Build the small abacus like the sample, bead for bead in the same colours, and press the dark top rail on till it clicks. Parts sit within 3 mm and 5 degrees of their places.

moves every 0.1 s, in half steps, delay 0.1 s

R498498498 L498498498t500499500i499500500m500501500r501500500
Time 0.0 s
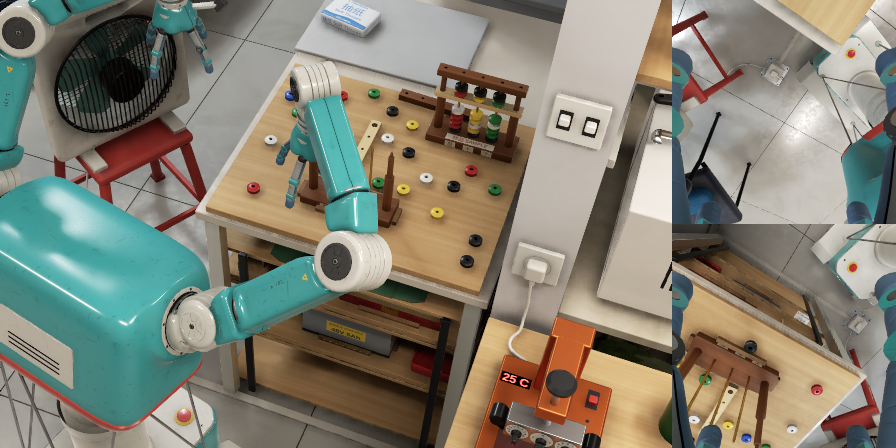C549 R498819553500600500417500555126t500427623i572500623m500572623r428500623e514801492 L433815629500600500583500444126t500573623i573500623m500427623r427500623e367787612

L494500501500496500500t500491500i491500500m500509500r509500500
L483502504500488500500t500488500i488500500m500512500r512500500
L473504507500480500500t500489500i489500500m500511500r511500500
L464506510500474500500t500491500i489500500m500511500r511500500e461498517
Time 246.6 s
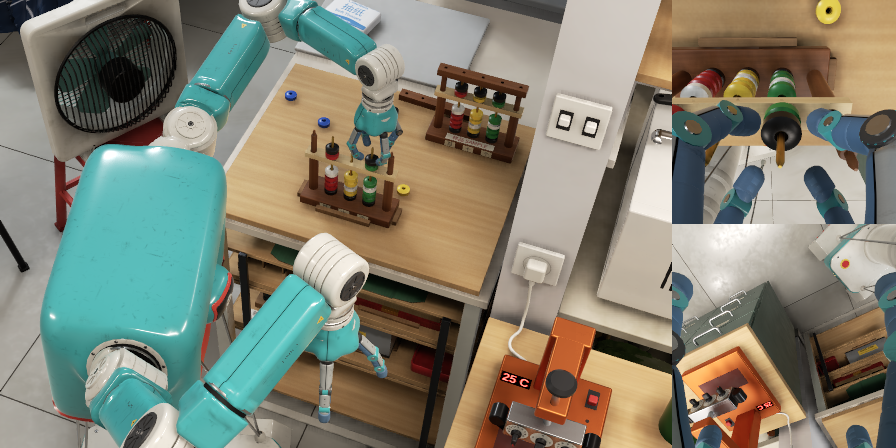C549 R504786435501600500505500600126t500427623i572500623m500572623r428500623e458768392 L528849601500600500591500541041t500527623i528500623m500473623r472500623e474804650

L542436532500508500500
L561456544500512500500
L563496546502512500500
L550542537502510500500
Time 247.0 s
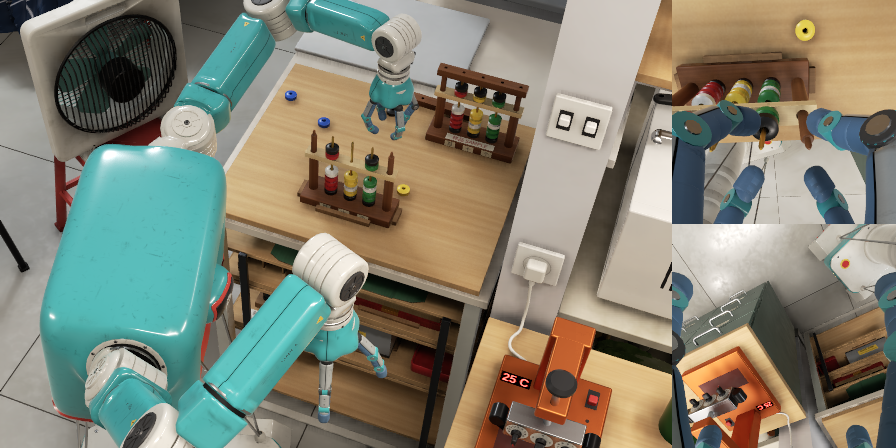C549 R504786435501600500505500600126t500427623i572500623m500572623r428500623e458768392 L537837607500600499593500535041t500527623i528500623m500473623r472500623e478801647

L533576524500508500500
L518588514
L509592509500502498500
L505594507
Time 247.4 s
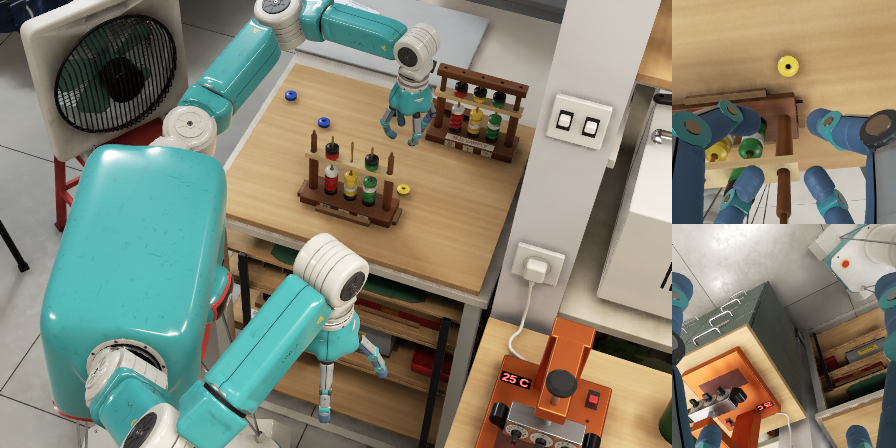C549 R504786435501600500505500600126t500427623i572500623m500572623r428500623e458768392 L545851613499600500595501530041t500527623i528500623m500473623r472500623e481807646

L505586507
L505574505500502500500
L504558502
L502542502
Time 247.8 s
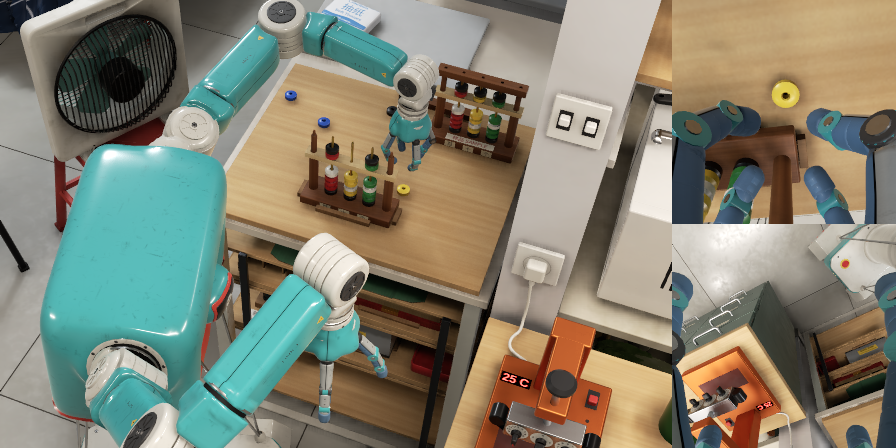C549 R504786435501600500505500600126t500427623i572500623m500572623r428500623e458768392 L547870614500600500596500529041t500527623i528500623m500473623r472500623e482813647

L502524502
hold
L498498500
hold
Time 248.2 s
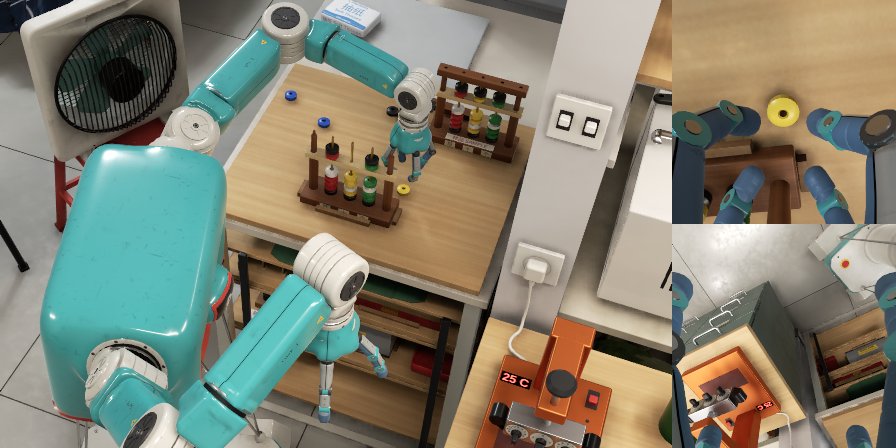C549 R504786435501600500505500600126t500427623i572500623m500572623r428500623e458768392 L547876614500600500596500529041t500527623i528500623m500473623r472500623e483816647

hold
L500514500t500498499i497500499m500503499r503500499
L500534498t500495499i492500498m500508498r508500498
L498546498t500499500i498500500m500502500r502500500
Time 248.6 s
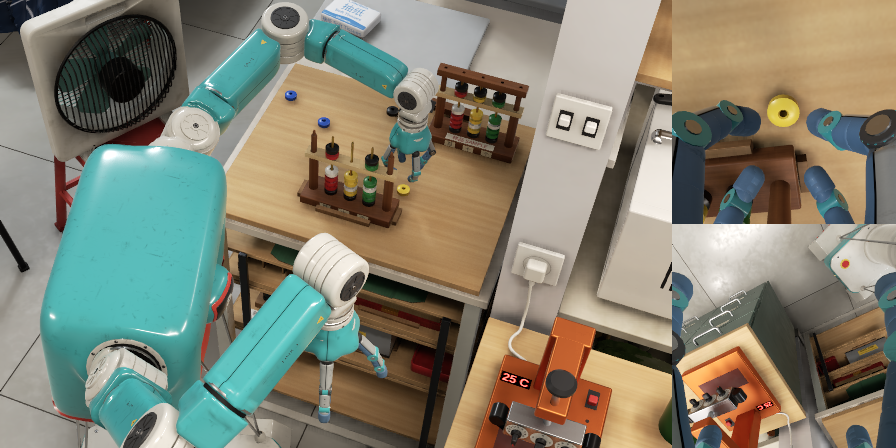C549 R504786435501600500505500600126t500427623i572500623m500572623r428500623e458768392 L547877614500600500596500529041t500527623i527500623m500473623r473500623e483816647

L498546500t500496499i495500498m500506498r506500498e504512497
L498542500t500502501i503500501m500497501r497500501
L500534500
L498524500t500502501i503500502
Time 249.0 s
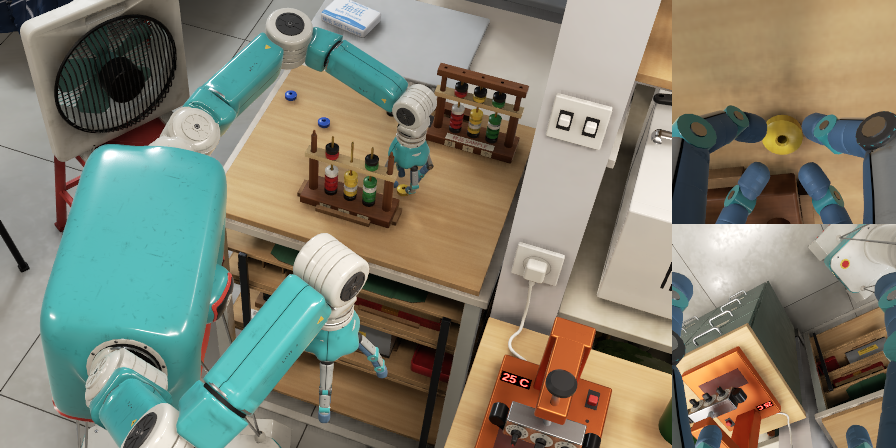C549 R504786435501600500505500600126t500427623i572500623m500572623r428500623e458768392 L547887614500600500596500529032t500524622i523500621m500478622r478500622e484819647

L498512500
hold
hold
hold
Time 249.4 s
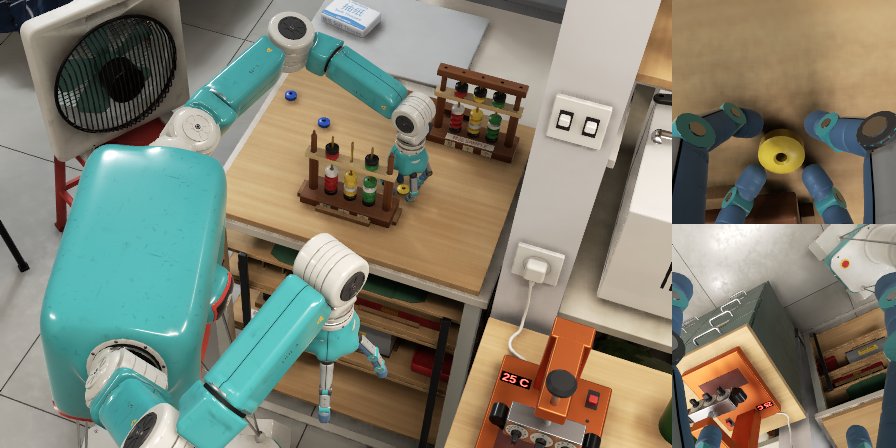C549 R504786435501600500505500600126t500427623i572500623m500572623r428500623e458768392 L547891614500600500596500529038t500526623i526500623m500475623r474500623e484821647

L500500502t500495500i495500500m500504500r504500500
L500500502502502498500
Lt500495500i494500500m500504500r504500500
L498498500500500500500t500495500i494500500m500504500r505500500
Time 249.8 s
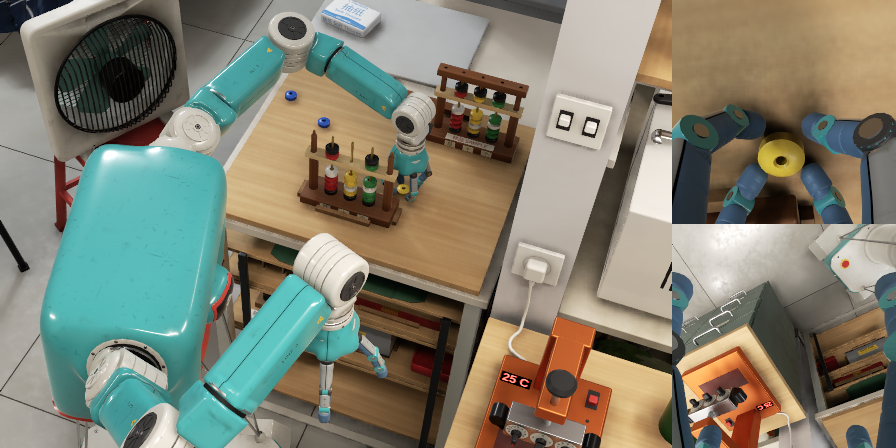C549 R504786435501600500505500600126t500427623i572500623m500572623r428500623e458768392 L548892614500600500596500528032t500522623i523500623m500477623r476500623e484821647

Lt500495500i494500500m500504500
Lt500495500i494500500m500504500r505500500
Lt500501500i494500499m500499500r501500500
L500496500t500497498i494500497m500505498r504500498
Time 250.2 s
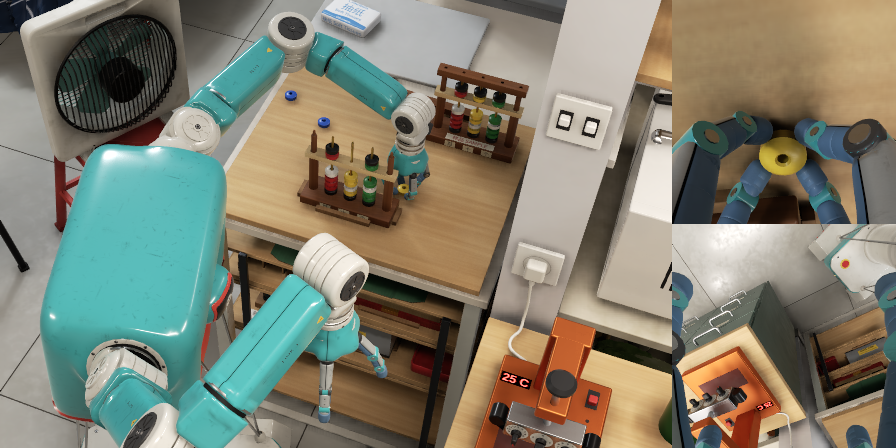C549 R504786435501600500505500600126t500427623i572500623m500572623r428500623e458768392 L547892614500600500596500528025t500518624i519500624m500479623r480500623e484821647

L500488500t500494497i490500495m500510496r509500496
L498476500m500509496
L496458498
L496444498m500507497
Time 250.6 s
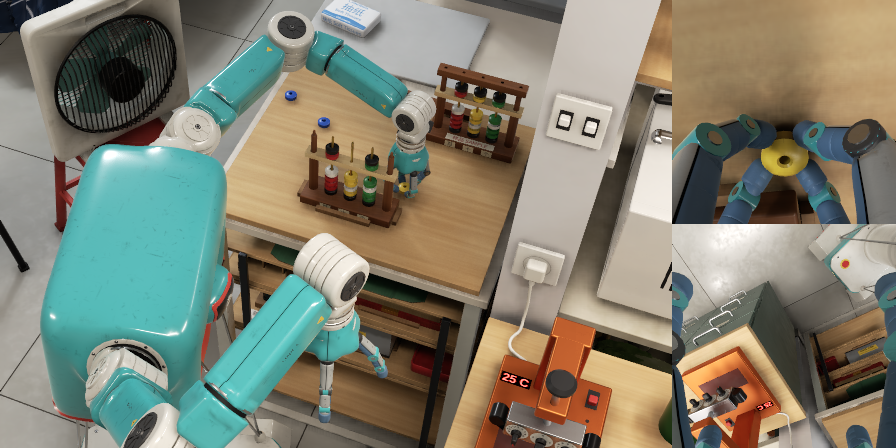C549 R505786435501600500505500600126t500427623i572500623m500572623r428500623e458768392 L548890614500600500596500528022t500517623i516500623m500481623r480500623e484820647

L494426497i493500497
L492412499
L490404499500498500500
L486402496
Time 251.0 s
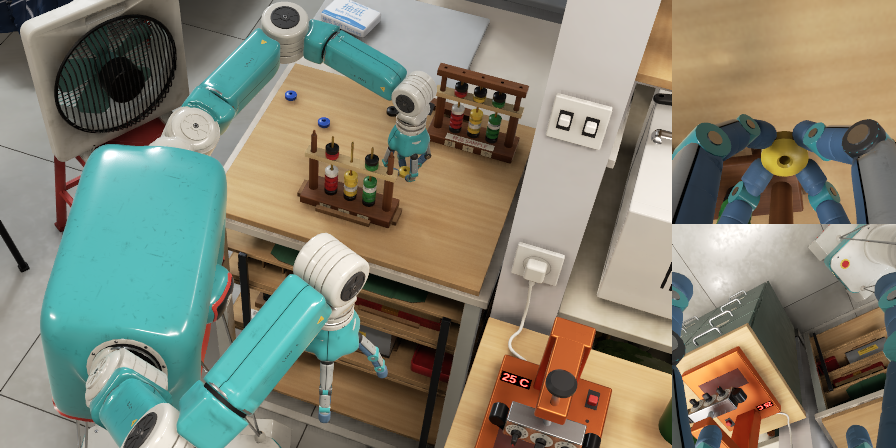C549 R504786435501600500505500600126t500427623i572500623m500572623r428500623e458768392 L547875614500600500596500528022t500517623i516500623m500481622r480500623e482815648

L481404493500498500500
L475406491500496500500
L463410487500494500500
L449418485500494500500
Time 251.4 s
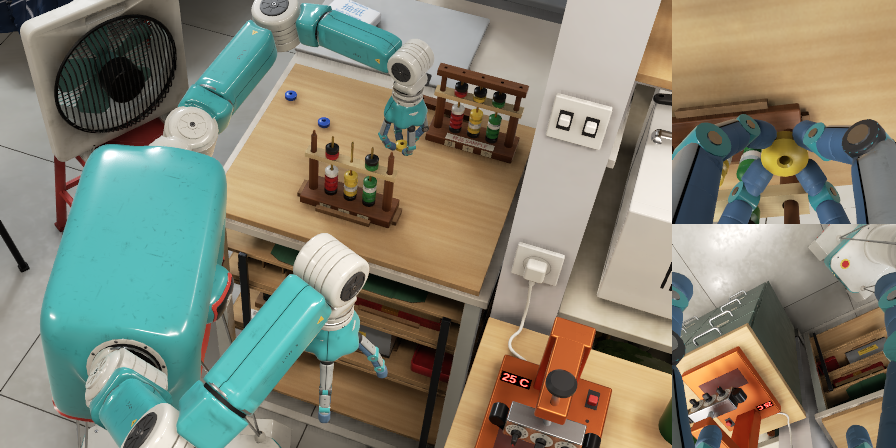C549 R504786435501600500505500600126t500427623i572500623m500572623r428500623e458768392 L543855613501600500595499530022t500517623i516500623m500481622r480500623e479808648

L434434479500492500500
L424450476500490502500
L426466478500490502500
L436478480500492500500
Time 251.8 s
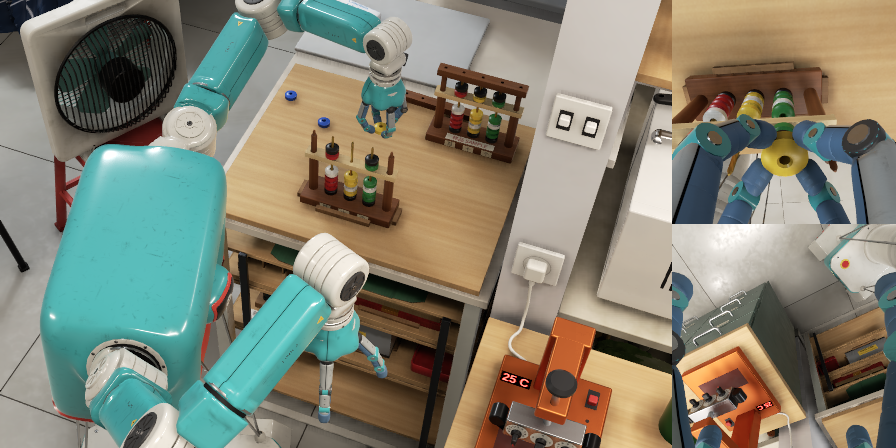C549 R504786435501600500505500600126t500427623i572500623m500572623r428500623e458768392 L529840608501600501593499536022t500517623i516500623m500481622r480500623e472802650

L452488484500494500500
L465492489500496502500
L480496495
hold
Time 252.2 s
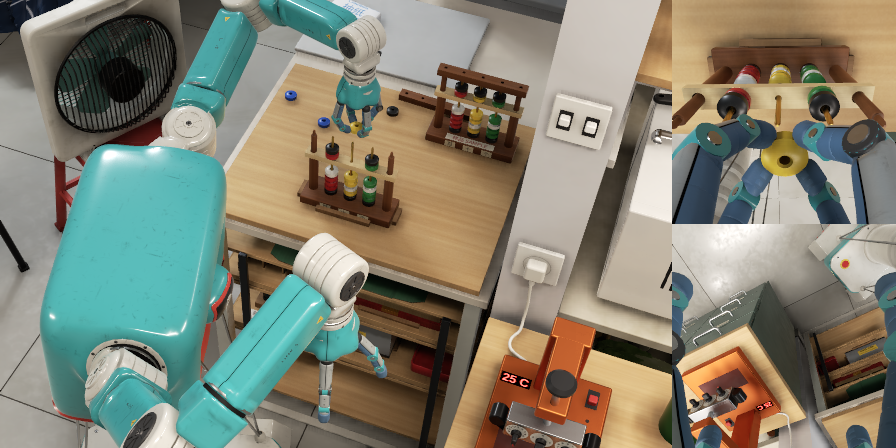C549 R504786435501600500505500600126t500427623i572500623m500572623r428500623e458768392 L519837605501600501591499540022t500517623i516500623m500481622r480500623e465800652

L500498500
hold
hold
hold
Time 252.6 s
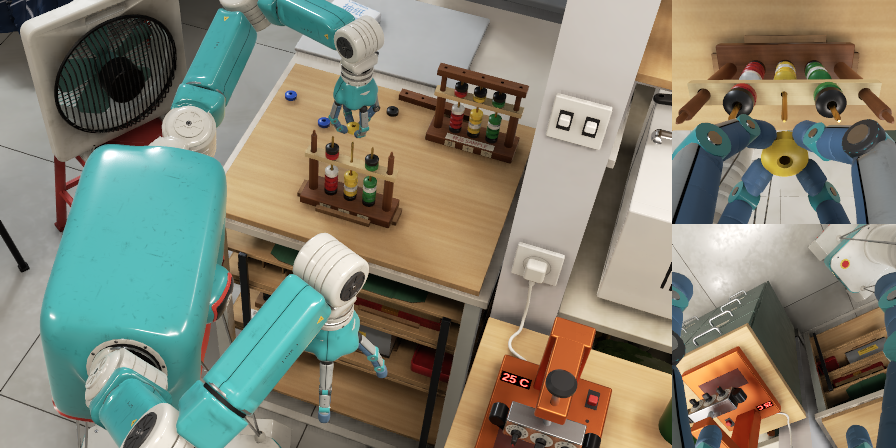C549 R504786435501600500505500600126t500427623i572500623m500572623r428500623e458768392 L518837605500600501591500540022t500517623i516500623m500481622r480500623e465800652

L498516502
L498536502
L498536502
L500524502
